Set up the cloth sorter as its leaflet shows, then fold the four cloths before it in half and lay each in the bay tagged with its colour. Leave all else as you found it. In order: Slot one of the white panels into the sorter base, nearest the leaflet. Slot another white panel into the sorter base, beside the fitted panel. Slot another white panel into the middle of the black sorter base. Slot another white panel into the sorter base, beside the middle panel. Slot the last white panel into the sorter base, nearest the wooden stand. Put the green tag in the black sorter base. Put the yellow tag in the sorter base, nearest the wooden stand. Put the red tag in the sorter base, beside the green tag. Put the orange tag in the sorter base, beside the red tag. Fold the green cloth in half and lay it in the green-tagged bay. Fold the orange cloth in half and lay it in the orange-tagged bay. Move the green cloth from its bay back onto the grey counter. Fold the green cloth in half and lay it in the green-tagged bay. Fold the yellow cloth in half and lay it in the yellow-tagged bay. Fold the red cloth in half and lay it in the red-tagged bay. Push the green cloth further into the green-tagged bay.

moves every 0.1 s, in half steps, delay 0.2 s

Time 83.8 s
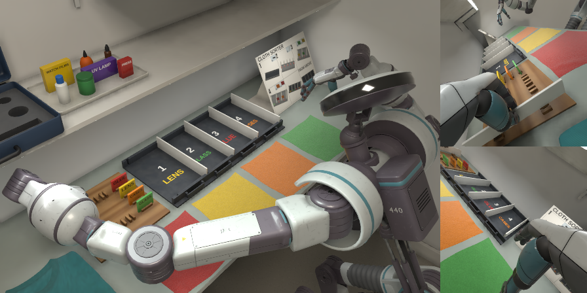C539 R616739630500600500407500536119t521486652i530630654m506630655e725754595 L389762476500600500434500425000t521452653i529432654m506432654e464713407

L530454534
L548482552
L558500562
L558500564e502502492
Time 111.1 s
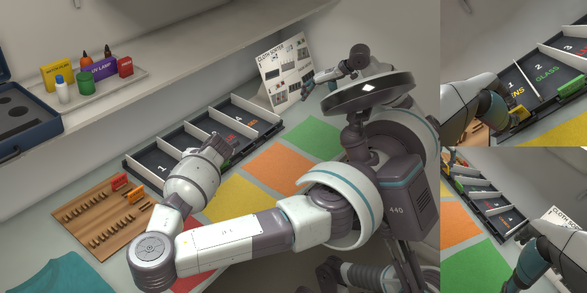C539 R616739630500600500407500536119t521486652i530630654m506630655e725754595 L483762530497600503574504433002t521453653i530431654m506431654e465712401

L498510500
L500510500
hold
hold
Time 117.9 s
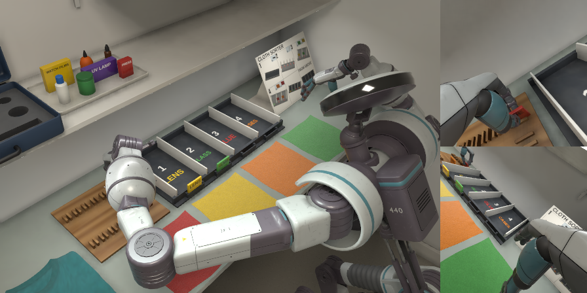C539 R616739630500600500407500536119t521486652i530630654m506630655e725754595 L411768533500600500575500434005t521456653i530430654m506431655e464713404

Li499516494m500509496
hold
hold
L500496500
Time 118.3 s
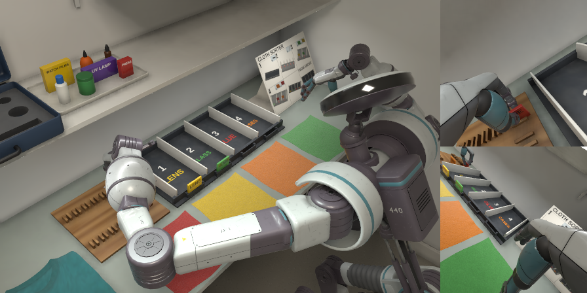C539 R616739630500600500407500536119t521486652i530630654m506630655e725754595 L411769533500600500575500434002t521453653i530430654m505430654e464713404

L500490500
L500484500
L500478500
L500460500
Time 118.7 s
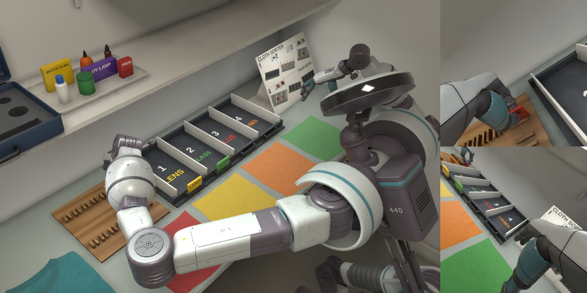C539 R616739630500600500407500536119t521486652i530630654m506630655e725754595 L411767533500600500575500434002t521453653i529430654m505430654e464713404

L504444500
L516434500e500478498
L532438502e500472496
L558460504e502484490
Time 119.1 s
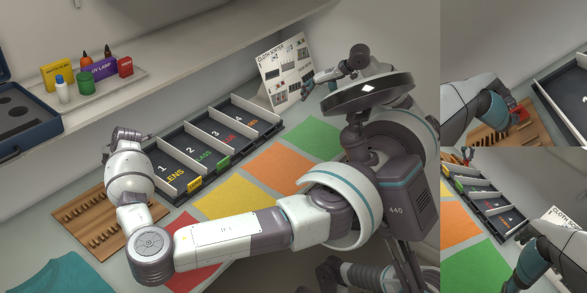C539 R616739630500600500407500536119t521486652i530630654m506630655e725754595 L412758533500600501575501434002t521453653i529430654m505431654e464711404

L580488505e502496492
L590500507500500500500t502477491i500516493m501509496e502500492
L592502507500500502500e502500492
L594498507e500498498
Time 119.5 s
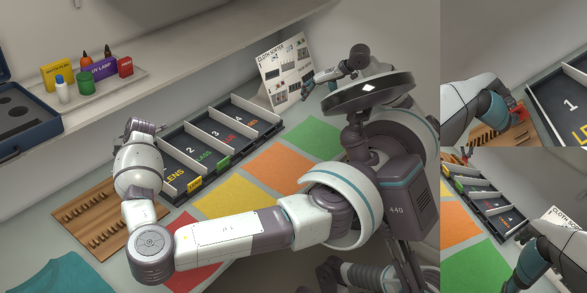C539 R616739630500600500407500536119t521486652i530630654m506630655e725754595 L425751534499600501575501434002t521453653i529430654m505431654e465707403

L594498507
L592502507
L592500509500500500500
L592502507502500500500
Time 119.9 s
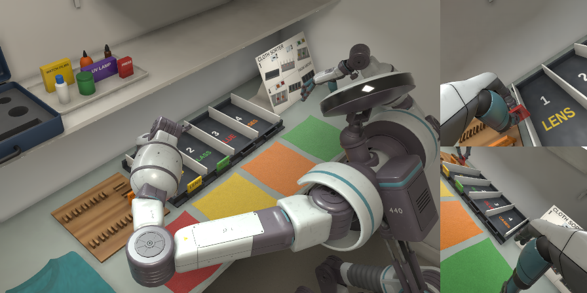C539 R616739630500600500407500536119t521486652i530630654m506630655e725754595 L445751535498600501575502434002t521453653i529430654m506431654e465707402

L592500507
L592500507e494496526
L592502507e492494530
L592502507500502500500e492500534
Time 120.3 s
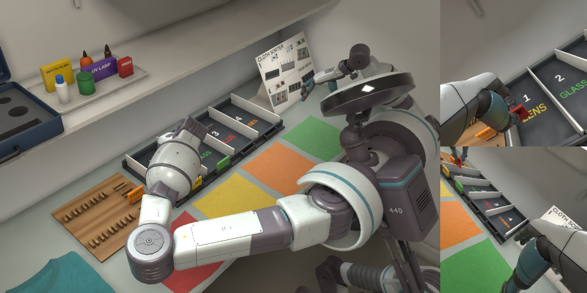C539 R616739630500600500407500536119t521486652i530630654m506630655e725754596 L464751537497600503575504434002t521453653i529430654m506431654e464708404

L592502509e492502546
L592498515500500500500e490500558
L590500523e488500570
L584502535e489502588
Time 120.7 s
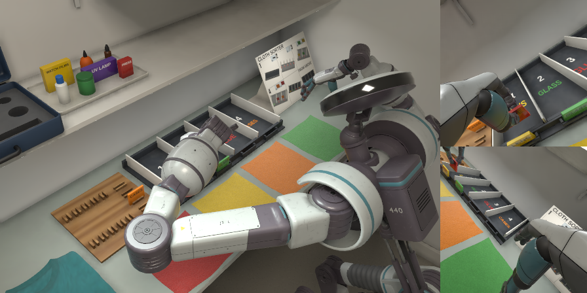C539 R616739630500600500407500536119t521486652i530630654m506630655e725754595 L484751540497600503575504434002t521453653i529430654m506431654e462708412

L576502546e491502598
L570502558e495502608
L566504564e503502616
L564502568e507502614
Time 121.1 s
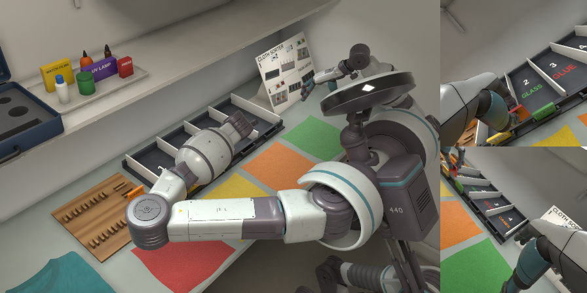C539 R616739630500600500407500536119t521486652i530630654m506630655e725754595 L501752548497600503575504434002t521453653i529430654m506431654e460708429

L562502568e511502608
L562502568e519502610
L562502568e523502606
L564502568e525502600
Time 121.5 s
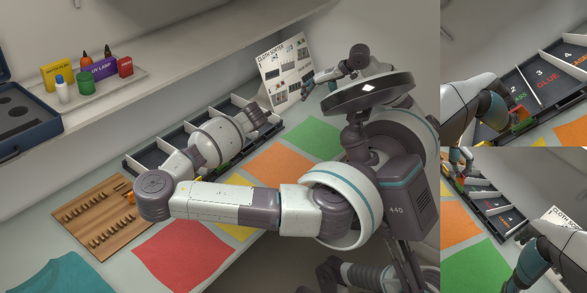C539 R616739630501600500407500536119t521486652i530630654m506630655e725754595 L514752563497600502575504434002t521453653i529430654m506431654e461709453

L562502568e529502596
L562504568t501477491e535502596
L560506566e537504590
L550518556e534510572
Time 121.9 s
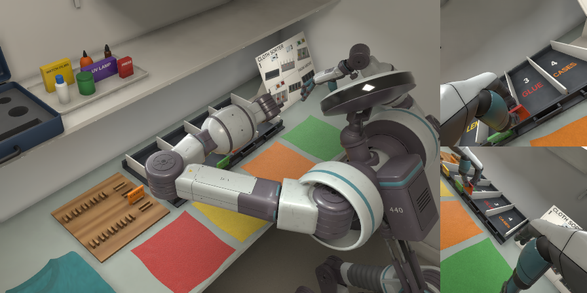C539 R616739630501600500407500536119t521486652i530630654m506630655e725754595 L527753578497600502575504434002t521453653i529430654m506431654e466709475

L534532542
L520534526
L512528516
L506514508
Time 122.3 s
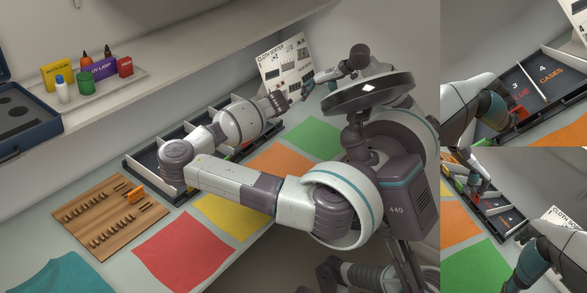C539 R616739630500600500407500536119t521486652i530630654m506630655e725754595 L536758589497600502575504434002t521453653i529430654m506431654e473711491

hold
hold
L500500500
L500502500
L502506498502504500500
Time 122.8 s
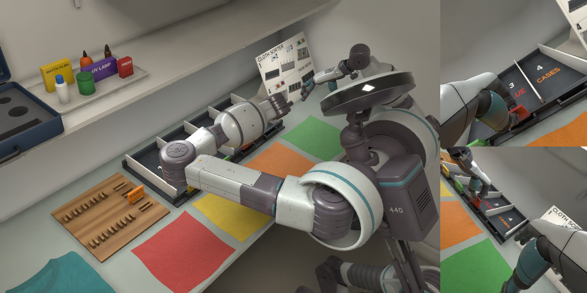C539 R616739630500600500407500536119t521486652i530630654m506630655e725754595 L537760590497600503575504434002t521453653i529430654m506431654e474714493

L502510496504506498500
L500512498
L498510500
L498508502
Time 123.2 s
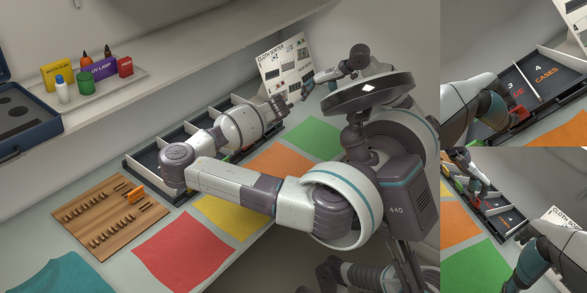C539 R616739630500600500407500536119t521486652i530630654m506630655e725754595 L538762590498600504573505432002t521453653i529430654m506431654e473715492

L500508500
L500510500
L500510500
L500508500
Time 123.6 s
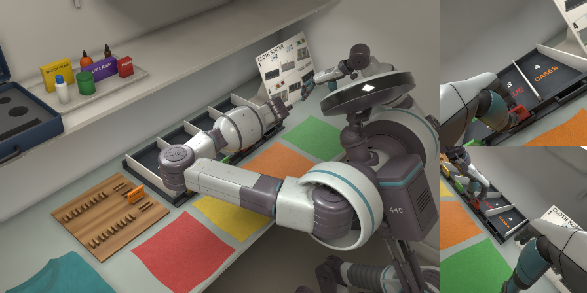C539 R616739630500600500407500536119t521486652i530630654m506630655e725754595 L537764590498600504573505432002t521453653i529430654m506430654e473716491

hold
L500500500
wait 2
L500506500e500494500
L500512500
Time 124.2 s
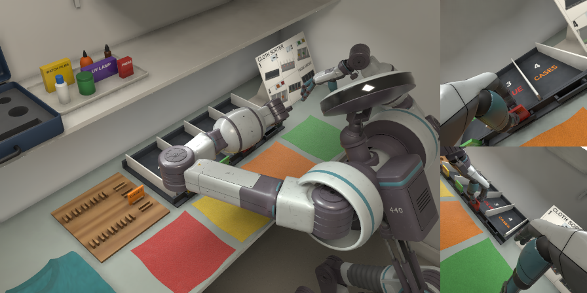C539 R616739630500600500407500536119t521486652i530630654m506630655e725754595 L537765590498600505573505432002t521453653i529430654m506430654e473717491

L500514500
L500514498
L500512500
L500510500
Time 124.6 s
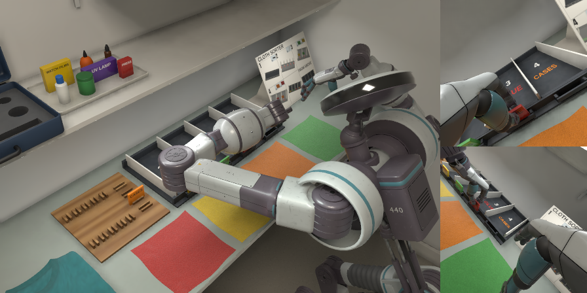C539 R616739630500600500407500536119t521486652i530630654m506630655e725754595 L537767590498600504573505432002t521453653i529430654m506430654e473717491

L500506500
hold
hold
L500510500
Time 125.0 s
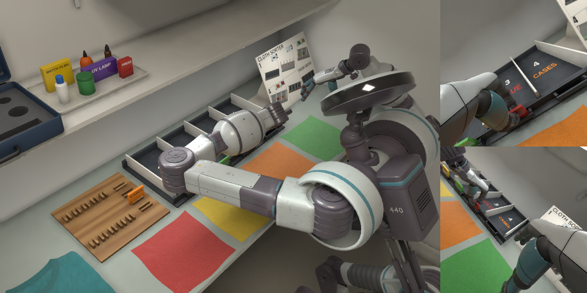C539 R616739630500600500407500536119t521486652i530630654m506630655e725754595 L537768590498600505573505432002t521453653i529430654m506431654e473718491

L500516500
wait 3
L500510500t500488496i500508497m500505498
L500506500t500499500i500500501m500501500
L500504500t500501500i500499500m500499500
